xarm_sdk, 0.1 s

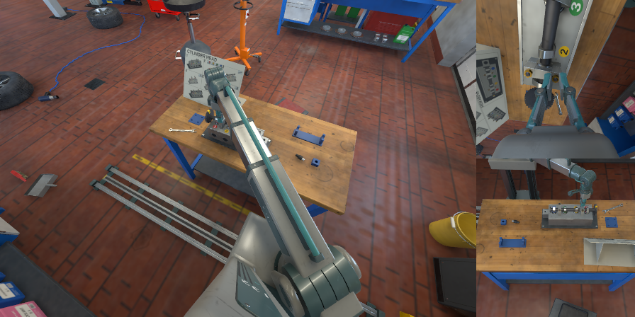R 506 556 161, 0 0 -100, -96 -27 0, 12. Base. Head 27 60. Camera 14 200 777, 45 23 -87, 46 -89 0
arm.set_servo_cartesian([505.7, 556.3, 160.8, -180.0, -0.1, -74.6])
arm.set_gripper_position(109)
base.move(0.0, 0.0, 0.0)
head.move(27.2, 59.9)

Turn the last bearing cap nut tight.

arm.set_servo_cartesian([505.7, 556.6, 161.0, -180.0, -0.1, -108.6])
arm.set_gripper_position(57)
base.move(0.0, 0.1, 0.0)
head.move(27.1, 59.9)
